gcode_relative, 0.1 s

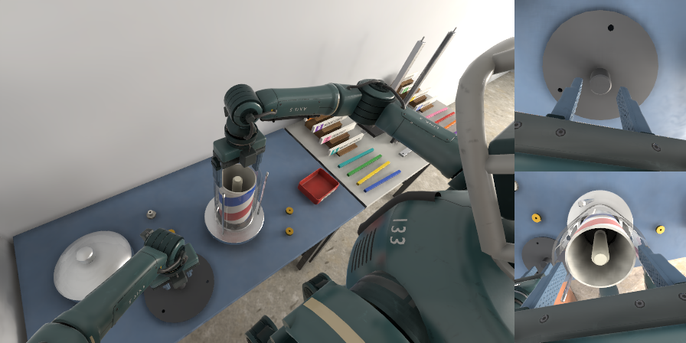R 448 85 265, 0 0 -100, -1 -100 0, 99. L 360 310 62, 1 0 -100, 0 -100 0, 48. Base. Camera 122 315 766, 47 -43 -77, -56 -82 11

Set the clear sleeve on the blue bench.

T1 G91 G1 X0.0 Y0.0 Z0.0 A0.0 B0.0 C0.0 S105.7
T2 G91 G1 X-0.6 Y-0.4 Z0.4
